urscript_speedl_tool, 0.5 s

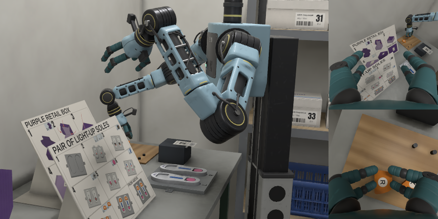R -141 547 2021, 42 91 2, 4 0 -100, 16, tips 18 -17 108, 19 16 107, -19 21 109, -19 -21 109. L -118 138 1380, -48 57 66, 81 0 59, 85, tips 19 51 131, 19 -51 131, -19 -51 131, -19 51 131. Base. Camera 592, 1 19 98, 100 -3 0

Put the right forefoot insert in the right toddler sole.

speedl(in_tool([0.086, 0.090, -0.067, -0.22, 0.00, 0.50]), a=5) # right
rq_move(222) # right
set_thumb([0.000, 0.000, 0.000]) # right
set_index([0.000, 0.000, 0.000]) # right
set_middle([0.000, 0.000, 0.000]) # right
set_ring([0.000, 0.000, 0.000]) # right
speedl(in_tool([0.000, 0.000, 0.000, 0.00, 0.00, 0.00]), a=5) # left
rq_move(59) # left
set_thumb([0.000, 0.000, 0.000]) # left
set_index([0.000, 0.000, 0.000]) # left
set_middle([0.000, 0.000, 0.000]) # left
set_ring([0.000, 0.000, 0.000]) # left
set_base([0.000, 0.000, 0.000])
